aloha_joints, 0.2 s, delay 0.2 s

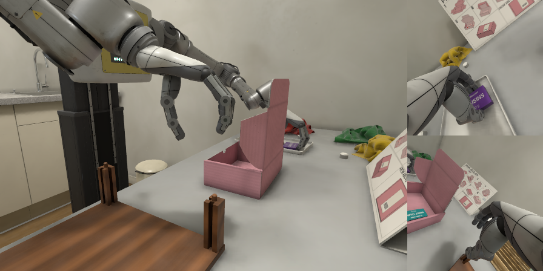R joints 91 83 -126 124 -5 -24 107, 589 -269 953, 19 8 -98, 89 41 21, 55, tips 13 15 134, 25 87 135, 7 86 135, -12 88 132. L joints 32 61 -58 105 26 -53 64, 639 337 780, 0 0 -100, -100 1 0, 46, tips 13 -19 134, 24 -80 135, 7 -81 135, -11 -80 132. Torso joints 721. Base. Camera 798 -604 1037, -50 83 -24, 86 51 1
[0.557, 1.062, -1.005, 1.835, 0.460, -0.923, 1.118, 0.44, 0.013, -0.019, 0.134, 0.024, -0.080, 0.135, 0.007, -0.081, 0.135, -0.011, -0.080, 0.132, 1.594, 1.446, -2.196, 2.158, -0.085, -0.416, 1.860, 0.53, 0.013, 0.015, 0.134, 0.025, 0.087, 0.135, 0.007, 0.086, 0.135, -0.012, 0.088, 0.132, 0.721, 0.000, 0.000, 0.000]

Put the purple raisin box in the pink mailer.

[0.573, 1.086, -0.995, 1.876, 0.488, -0.953, 1.117, 0.29, 0.014, -0.034, 0.132, 0.025, -0.072, 0.134, 0.007, -0.076, 0.135, -0.011, -0.077, 0.131, 1.593, 1.446, -2.196, 2.158, -0.086, -0.416, 1.860, 0.53, 0.012, 0.015, 0.134, 0.025, 0.087, 0.135, 0.007, 0.086, 0.135, -0.012, 0.087, 0.132, 0.721, 0.000, 0.000, 0.000]
